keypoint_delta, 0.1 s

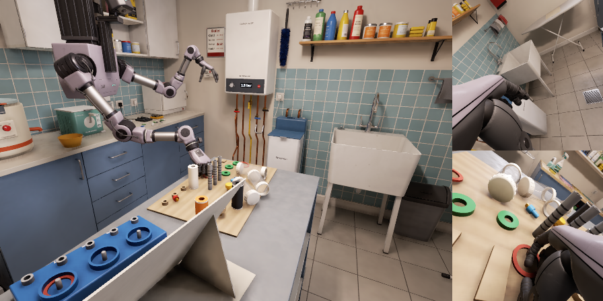R -101 490 1027, 1 100 0, 75 0 -66, 6, tips 15 31 108, 22 62 109, 5 43 74, -11 40 66, -27 37 59. L -127 73 1724, 0 100 0, -100 0 0, 96, tips 15 12 123, 26 -105 124, 5 -106 125, -16 -106 122, -40 -102 103. Base. Camera 496, 0 33 94, 100 -1 0

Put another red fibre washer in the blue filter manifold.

R500501500504500496496500504t500505500i499495500m500500500r500500499l500500499 L500500500 B500500500
